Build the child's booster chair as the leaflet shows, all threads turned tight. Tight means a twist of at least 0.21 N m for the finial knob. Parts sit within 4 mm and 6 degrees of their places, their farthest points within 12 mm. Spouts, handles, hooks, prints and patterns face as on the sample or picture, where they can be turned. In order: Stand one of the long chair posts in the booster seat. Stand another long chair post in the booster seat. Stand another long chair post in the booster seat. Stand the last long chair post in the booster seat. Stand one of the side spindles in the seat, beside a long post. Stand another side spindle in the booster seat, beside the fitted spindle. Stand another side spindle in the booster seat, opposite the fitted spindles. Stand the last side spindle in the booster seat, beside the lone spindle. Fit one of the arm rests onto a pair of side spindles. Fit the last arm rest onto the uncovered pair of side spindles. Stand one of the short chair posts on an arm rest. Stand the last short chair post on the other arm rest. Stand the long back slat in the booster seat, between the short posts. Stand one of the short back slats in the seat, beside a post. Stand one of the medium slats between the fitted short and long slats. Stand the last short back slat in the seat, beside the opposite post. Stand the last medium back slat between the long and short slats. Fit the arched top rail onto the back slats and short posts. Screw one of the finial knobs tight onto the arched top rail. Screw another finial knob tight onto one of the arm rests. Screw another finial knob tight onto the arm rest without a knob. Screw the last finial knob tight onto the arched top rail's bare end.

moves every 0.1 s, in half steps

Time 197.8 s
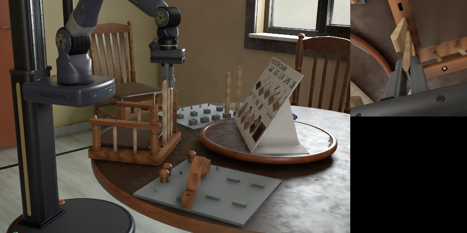C516 R497580626500600500403500524009e442476670

R499492502
R497490501
hold
hold
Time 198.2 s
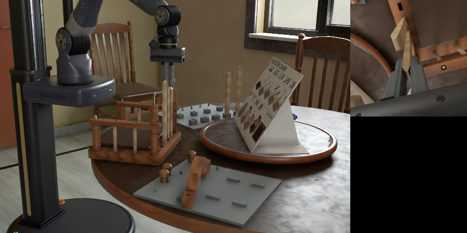C516 R497579626499600500403499524009e441476670

hold
hold
hold
R501500503
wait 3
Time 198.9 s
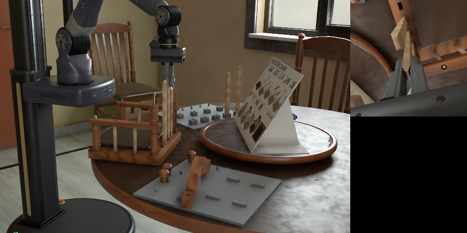C516 R497579626499600500403499524009e442476671

R499504502
R499508502
R500508500
R498506499
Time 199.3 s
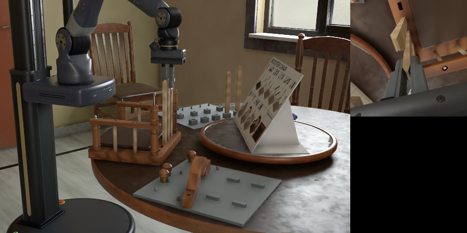C516 R498581626499600500403499524009e442477670

hold
R499504502
hold
hold
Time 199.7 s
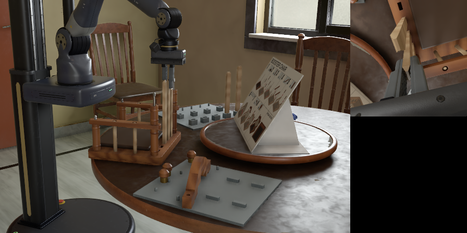C516 R498581626499600500403499524009e442477670

R497510501
R497516501
R497522501
R500524500
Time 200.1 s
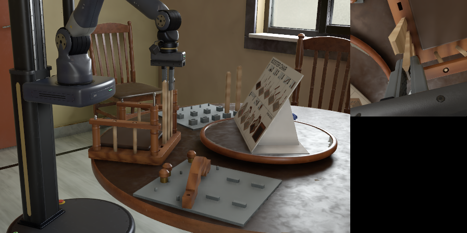C516 R497583626499600500403499524009e443477670

R500526500
R499524502
R499518502
hold
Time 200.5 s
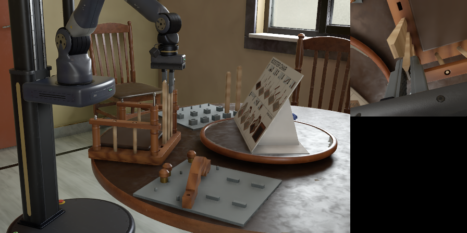C516 R497585626499600500403499524009e444478669

hold
R499506502
R499500502500500500511
hold
hold
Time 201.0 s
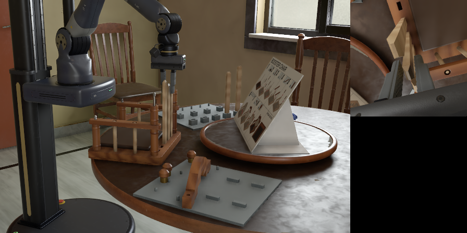C516 R497586626499600500403499524020e444478669

R498498499
hold
hold
hold
R499482502
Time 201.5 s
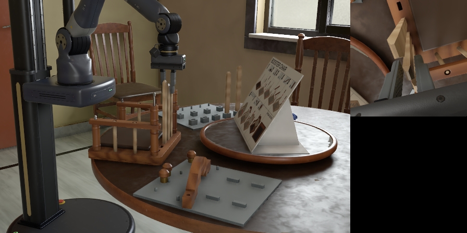C516 R497585626499600500403499524020e444478669

R499464502
R501452506
R508452514500502500506
R522456537500508500500
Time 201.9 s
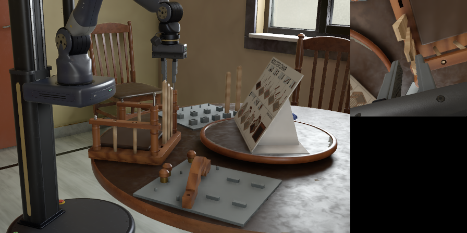C516 R499575628499600500403499526026e441475672

R539464559500514500500
R552474576500518500500
R555486586501518498500
R557492587501518498500
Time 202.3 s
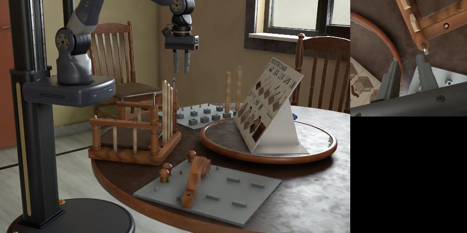C516 R511571645500600500408500538026e443474680

R559492588500520500500
R557494587500520500500
R557494587501520498500
R557494587503518499500
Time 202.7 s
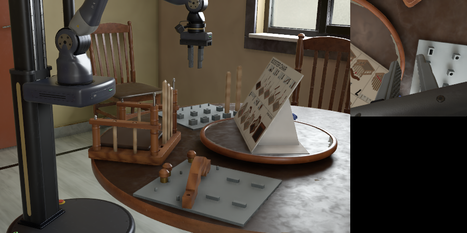C516 R524569664500600499414500552026e450475687

R558494589503518499500
R557494587500520500500
R557494587500520500500
R557494587501520498500
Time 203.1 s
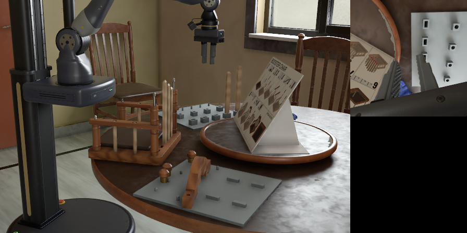C516 R537568683499600499423500564026e458480694

R557494587501520498500
R557494587501518498500
R556496588501518498500
R556500588500520500500
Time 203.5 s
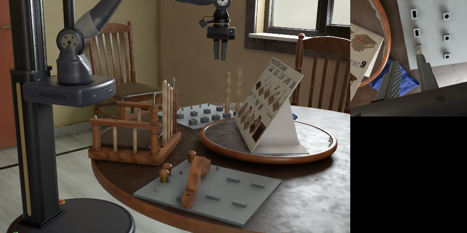C516 R550567703499600499433500574026e467488702

R555508583500518500500
R545524568501516498500
R532534550501512498500
R517534529
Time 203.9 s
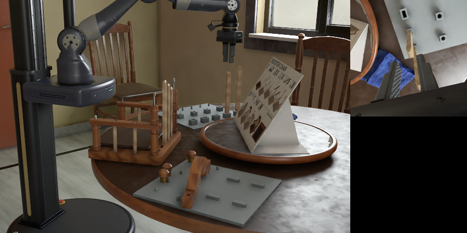C516 R559573717499600499441500581026e476500710

R504528509
R498514499
hold
R498498499
hold
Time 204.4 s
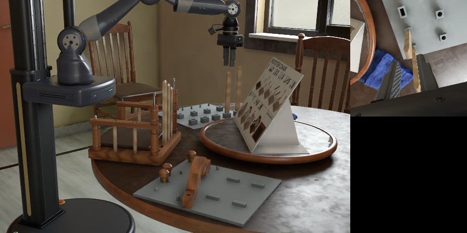C516 R560576717500600499441500581026e477502710

R498500499500502500500
R497516498
R497532498
R497544498
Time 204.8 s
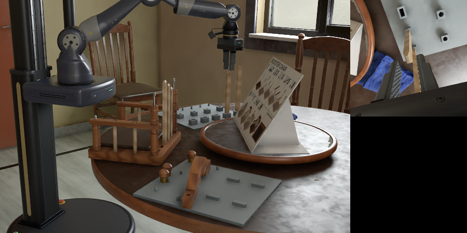C516 R560581717499600499442500582026e478503710

R498548499
R498544499
R498532499
R497518498
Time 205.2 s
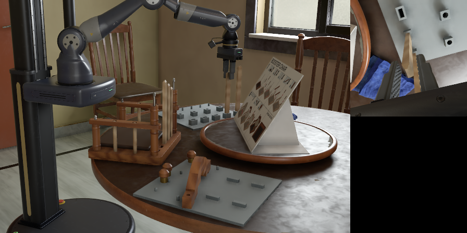C516 R560590717499600499442500581026e480506711

hold
hold
R497496501500500500474
hold
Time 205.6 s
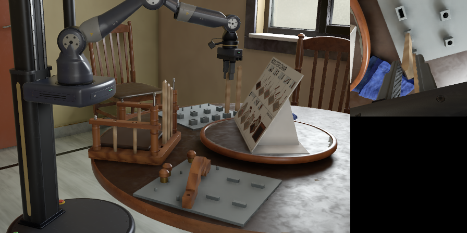C516 R560590717499600499442500581019e480506711

hold
hold
hold
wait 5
R498498496
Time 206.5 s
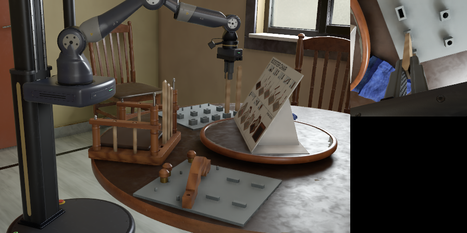C516 R560590717499600499442500581009e480506711

hold
hold
hold
R497480498
R497462498
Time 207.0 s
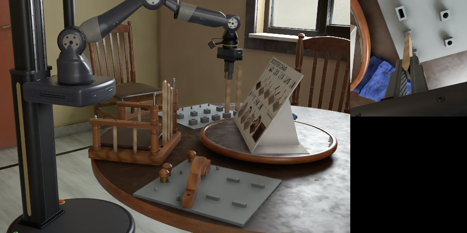C516 R560589717499600499442500581009e479506710

R497440498
R497426498
R494408494500498500500
R491400488
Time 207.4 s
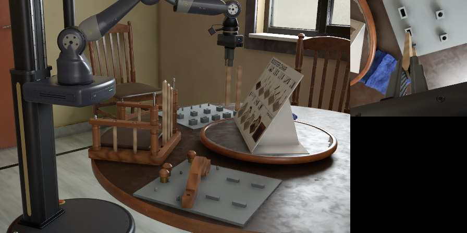C516 R560574716499600499442500581009e477501710

R482398472500496500500
R471408456500492500500
R463424438500490500500
R456440426500488500500
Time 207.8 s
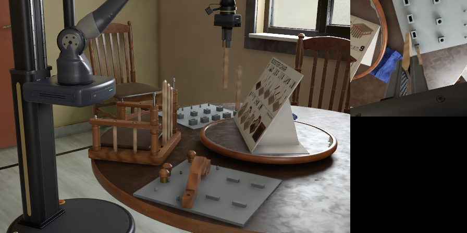C516 R554554707500600499437500578009e470492706

R450454417500486500500
R447464411500486500500
R444472407500486500500
R445474410500484500500
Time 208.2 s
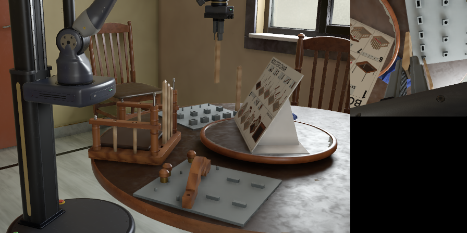C516 R544546689500600500430500571009e460481698

R445472410500484500500
R446472408499486502500
R446474408499486502500
R446474408500484500500
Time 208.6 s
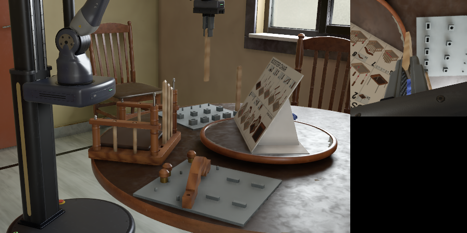C516 R532541669499600500422499562009e451476690

R445472410498484499500
R445472410498486499500
R447474411500486500500
R445474410499484502500
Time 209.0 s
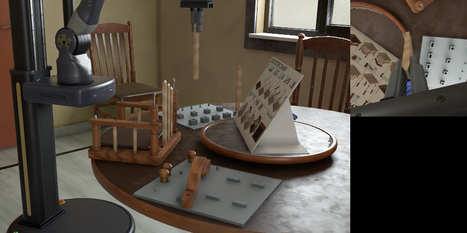C516 R521535649500600500415500553009e444472684

R445474410499484502500
R446472408500486500500
R447474411500486500500
R447474411499484502500
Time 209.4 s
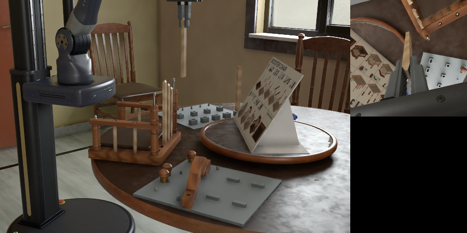C516 R509529630500600501410500543009e440472677

R445474410497484501500
R447478411498486499500
R447488411500486500500
R449504415500486500500
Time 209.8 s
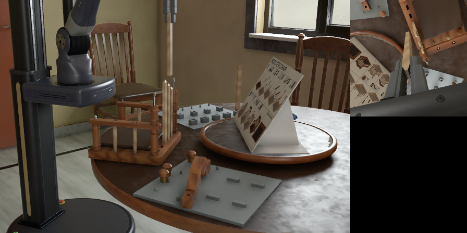C516 R498525610500600500405500532009e437475668

R457532429500488500500
R467558447499490502500
R479582466
R489598484498498499500
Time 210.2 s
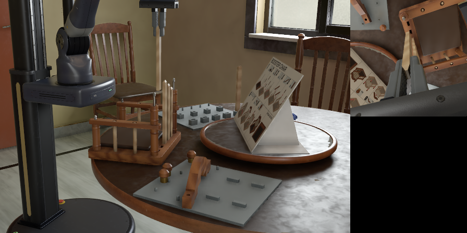C516 R491537597499600501403499525009e436478661

R496602495
R497602501
R499606502
R499604502
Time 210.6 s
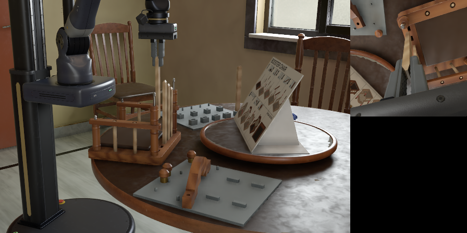C516 R490560597500600500403500524009e438480659

R499594502
R497578501
R497556501
R499534502
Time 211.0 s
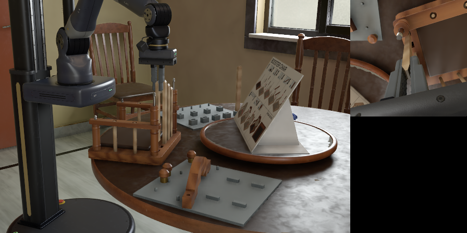C516 R490578597500600500403500524009e441484655

R499516502
hold
hold
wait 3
R499498502
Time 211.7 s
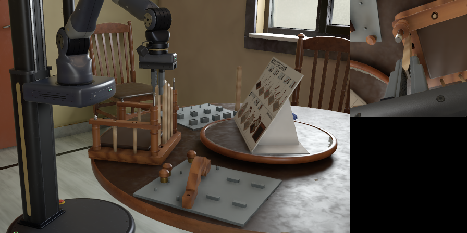C516 R490580597500600500403500524009e441485655

R501498503
hold
hold
hold
R496510502
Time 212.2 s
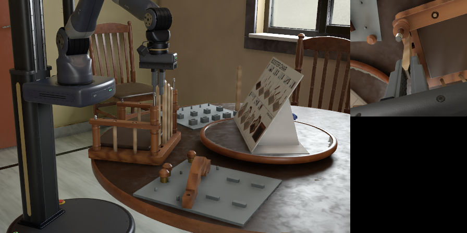C516 R490580597500600500403500524009e441485655

R495520504
R498522503
R499518502
R499514502
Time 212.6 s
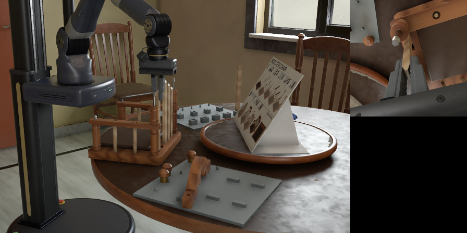C516 R490585597500600500403500524009e442486654

R497510501
R499506502
hold
hold
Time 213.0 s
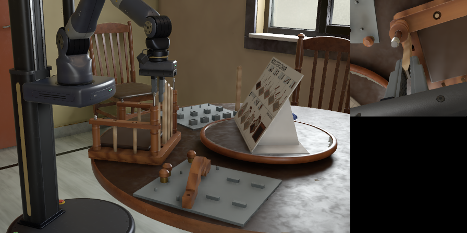C516 R490586597500600500403500524009e442487654

hold
R497508501
R497516501
R499522502
R499524502
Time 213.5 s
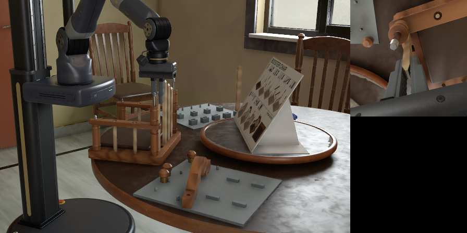C516 R490588597500600500403500524009e443487653

R499524502
R499522502
R499516502
hold
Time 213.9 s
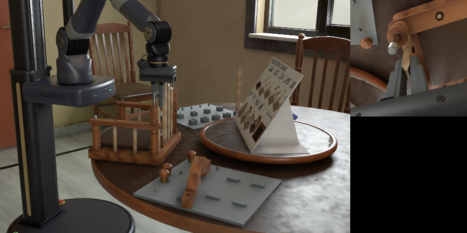C516 R490590597500600500403500524009e443488653

hold
R497506501
R497500501500500500511
R499498502
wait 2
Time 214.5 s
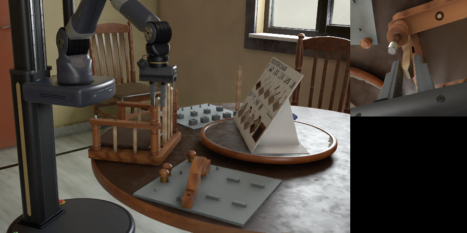C516 R490590597500600500403500524020e443488653

hold
hold
R497482501
R497462501
R497438501
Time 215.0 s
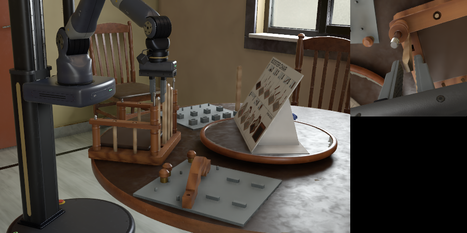C516 R490585597500600500403500524020e442487654

R499424502
R500416500
R499418502
R497436501
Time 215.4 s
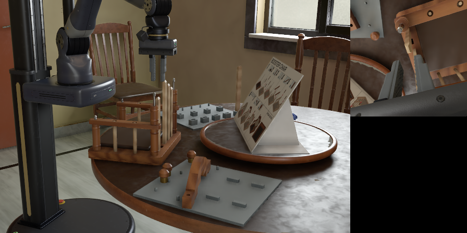C516 R490567597500600500403500525020e439482658

R498458499
R499482502
R499494502
hold
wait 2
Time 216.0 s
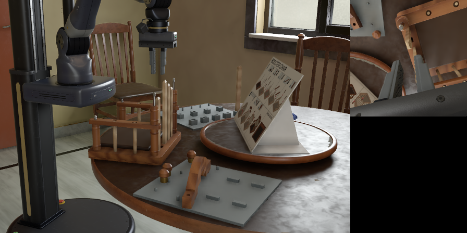C516 R490564597500600500403500524020e438480659

hold
hold
R497500501
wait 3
B500504498
B499514492
B498529483
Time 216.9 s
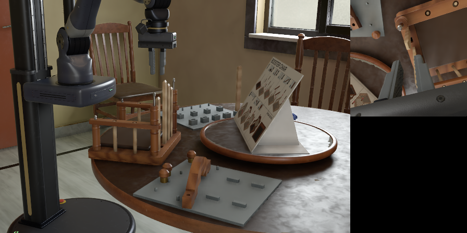C516 R490564598500600500403500526020e438480661

B497543475
B497552470
B497557467
R500500500 B497556467
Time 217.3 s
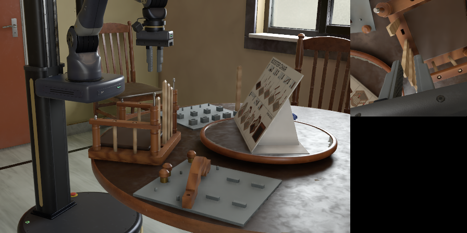C516 R487564610500600500406500534020e441480676

B498551470
B498541476
B498528483
B499513492
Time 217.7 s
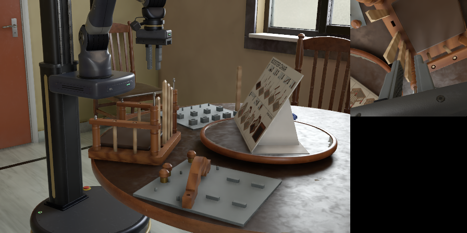C516 R486564621500600500409500541020e445481690

hold
hold
hold
hold
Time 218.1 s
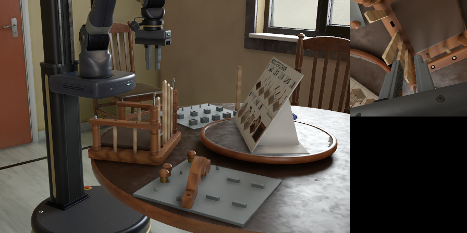C516 R485564620500600500409500541020e445481690

R507490511500502500506
R517484522
R532488543500506500500
R547496562500508500500
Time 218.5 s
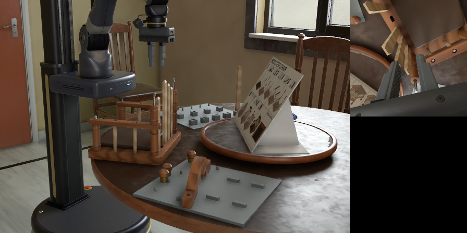C516 R489562625500600500410500543026e446479693

R558500573500510500500
R564502579500512500500
R565504582500512500500
R565502582501510498500
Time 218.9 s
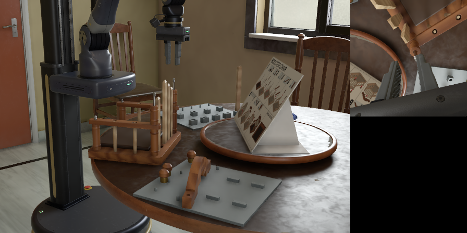C516 R503563642499600500414499551026e451476701

R565502582501510498500
R566504580500512500500
R565504582500512500500
R565504582501512498500
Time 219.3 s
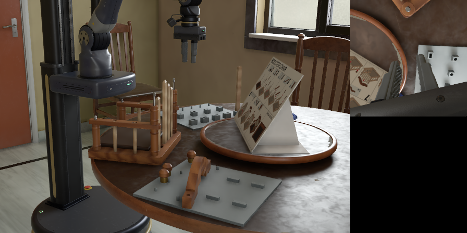C516 R518564659499600499418500558026e456475709

R565502582501510498500
R566502580501510498500
R564504579500510500500
R565504582500512500500
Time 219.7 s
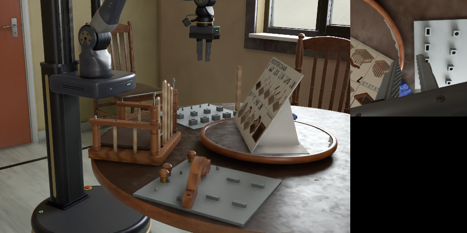C516 R532565677499600499423500564026e463477715

R565502582501512498500
R563502581501510498500
R565504582501510498500
R563504581500512500500
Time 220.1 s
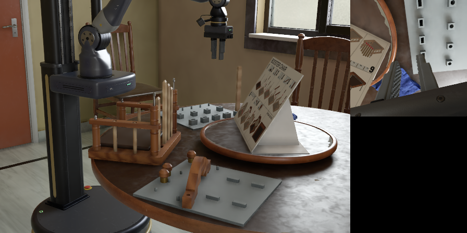C516 R547566695500600499429500570026e471481722

R564502579500512500500
R565502582501512498500
R565504582501510498500
R564504579501510498500
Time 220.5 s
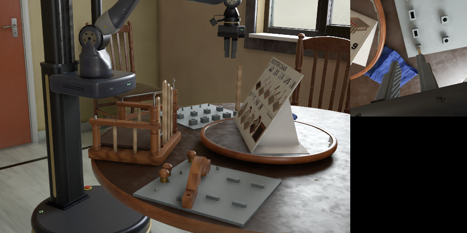C516 R562567713499600499436500576026e481488729

R556508570501510498500
R544510558500508500500
R526516537502506501500
R513518517
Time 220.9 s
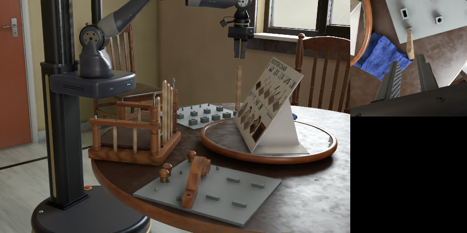C516 R572570725499600499441500580026e490498734

R502510504
hold
hold
hold
hold
